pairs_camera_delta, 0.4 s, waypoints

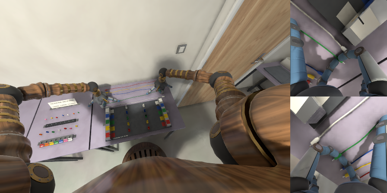R 158 -60 1103, 0 53 85, -32 -81 50, 7, tips 0 -13 163, 144 0 160, 0 14 164, -144 0 159. L -409 78 1012, 0 54 84, 19 82 -53, 5, tips 0 12 162, 145 0 159, 0 -13 164, -146 0 157. Base. Camera 1754, 0 -53 -85

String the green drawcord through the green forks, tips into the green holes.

R: position x=+1 y=+1 z=+3 rotation rx=-0.1 ry=+0.2 rz=-0.1 grip=-7 thumb thumb_x=+0 thumb_y=+21 thumb_z=-20 index index_x=-10 index_y=+0 index_z=+8 middle middle_x=+0 middle_y=-32 middle_z=-31 ring ring_x=+12 ring_y=+0 ring_z=+9 | L: position x=+0 y=+3 z=+6 rotation rx=+0.9 ry=-0.1 rz=+0.1 grip=-5 thumb thumb_x=+0 thumb_y=-18 thumb_z=-16 index index_x=-11 index_y=+0 index_z=+9 middle middle_x=+0 middle_y=+29 middle_z=-30 ring ring_x=+11 ring_y=+0 ring_z=+8 | base forward=+0 left=+0 turn_left=+0.0
